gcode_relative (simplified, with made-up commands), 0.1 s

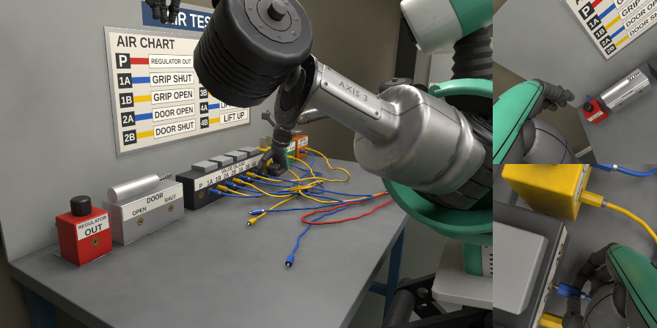R 660 -281 34, 43 54 -72, -6 -78 -62, 1, tips 17 35 106, 19 58 108, 7 45 63, -10 43 56, -22 41 51. L 470 239 487, 0 0 -100, -100 0 0, 96, tips 15 12 123, 21 -106 124, 4 -106 125, -13 -107 122, -28 -104 102. Base. Camera 39 724 404, 54 -80 -27, -83 -56 0

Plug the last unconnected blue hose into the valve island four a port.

T1 G91 G1 X1.9 Y-0.7 Z0.5 A0.0 B0.0 C0.0 S0.0
